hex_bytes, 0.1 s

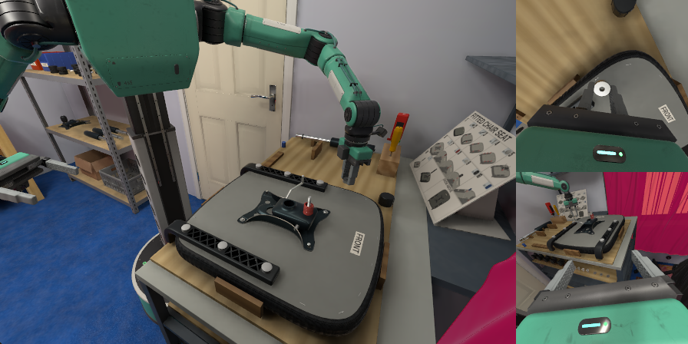R -486 294 455, 96 26 -7, -8 1 -100, 110. L 285 397 629, 0 100 0, 17 0 -99, 29. Base. Camera 523, -1 51 86, 100 1 0

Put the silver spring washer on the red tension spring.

80080080080080080000072589278E800800800FEC800800800
